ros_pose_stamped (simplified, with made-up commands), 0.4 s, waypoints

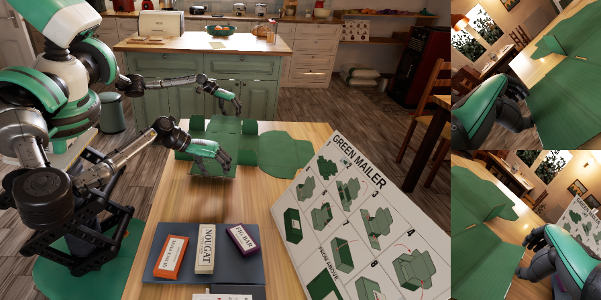R 552 -135 874, 31 2 -95, 94 11 31, 44, tips 12 15 125, 21 74 125, 4 75 125, -12 75 122, -28 77 109. L 613 404 820, 30 -10 -95, -90 29 -31, 41, tips 11 -18 124, 21 -74 125, 4 -74 125, -12 -75 122, -27 -77 109. Base. Camera 570 -871 1400, 1 85 -52, 100 0 3
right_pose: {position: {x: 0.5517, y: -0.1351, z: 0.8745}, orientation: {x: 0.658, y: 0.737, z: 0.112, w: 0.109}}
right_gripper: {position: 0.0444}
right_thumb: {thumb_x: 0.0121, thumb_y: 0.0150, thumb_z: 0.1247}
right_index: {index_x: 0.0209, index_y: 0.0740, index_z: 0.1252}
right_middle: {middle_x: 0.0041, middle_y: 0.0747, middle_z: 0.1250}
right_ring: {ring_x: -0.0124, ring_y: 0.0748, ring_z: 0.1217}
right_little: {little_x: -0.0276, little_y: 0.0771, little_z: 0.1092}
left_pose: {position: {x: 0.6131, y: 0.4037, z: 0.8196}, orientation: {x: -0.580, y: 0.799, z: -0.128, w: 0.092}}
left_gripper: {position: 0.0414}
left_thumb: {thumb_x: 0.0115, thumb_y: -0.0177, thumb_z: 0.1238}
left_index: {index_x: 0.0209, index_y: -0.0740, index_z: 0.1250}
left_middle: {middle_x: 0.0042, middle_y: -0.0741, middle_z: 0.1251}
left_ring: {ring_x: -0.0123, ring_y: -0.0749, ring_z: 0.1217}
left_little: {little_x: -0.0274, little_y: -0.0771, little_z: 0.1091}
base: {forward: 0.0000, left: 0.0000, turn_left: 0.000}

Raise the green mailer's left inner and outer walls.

right_pose: {position: {x: 0.5513, y: -0.1075, z: 0.9055}, orientation: {x: 0.647, y: 0.746, z: 0.119, w: 0.104}}
right_gripper: {position: 0.0386}
right_thumb: {thumb_x: 0.0174, thumb_y: 0.0196, thumb_z: 0.1246}
right_index: {index_x: 0.0209, index_y: 0.0742, index_z: 0.1253}
right_middle: {middle_x: 0.0041, middle_y: 0.0749, middle_z: 0.1250}
right_ring: {ring_x: -0.0124, ring_y: 0.0747, ring_z: 0.1217}
right_little: {little_x: -0.0275, little_y: 0.0770, little_z: 0.1092}
left_pose: {position: {x: 0.6152, y: 0.4160, z: 0.8192}, orientation: {x: -0.582, y: 0.798, z: -0.130, w: 0.090}}
left_gripper: {position: 0.0383}
left_thumb: {thumb_x: 0.0172, thumb_y: -0.0202, thumb_z: 0.1247}
left_index: {index_x: 0.0209, index_y: -0.0738, index_z: 0.1251}
left_middle: {middle_x: 0.0042, middle_y: -0.0742, middle_z: 0.1251}
left_ring: {ring_x: -0.0124, ring_y: -0.0750, ring_z: 0.1216}
left_little: {little_x: -0.0273, little_y: -0.0769, little_z: 0.1091}
